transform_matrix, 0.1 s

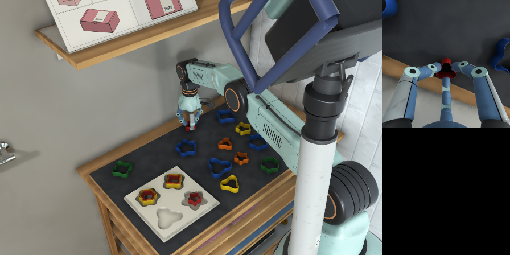R 691 -119 894, 1 0 -100, 0 100 0, 24, tips 0 -20 147, 18 10 146, -18 10 146. Base. Camera -254 628 1823, 62 -49 -62, -64 -77 -3
matrix: -1.000 0.003 0.010 0.691 0.003 1.000 0.002 -0.119 -0.010 0.002 -1.000 0.894; gripper: 0.024; thumb: 0.000 -0.020 0.147; index: 0.018 0.010 0.146; middle: -0.018 0.010 0.146
base: 0.000 0.000 0.000

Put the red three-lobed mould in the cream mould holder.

matrix: -1.000 0.003 0.010 0.691 0.003 1.000 0.002 -0.119 -0.010 0.002 -1.000 0.899; gripper: 0.009; thumb: 0.000 -0.016 0.145; index: 0.013 0.007 0.144; middle: -0.013 0.007 0.144
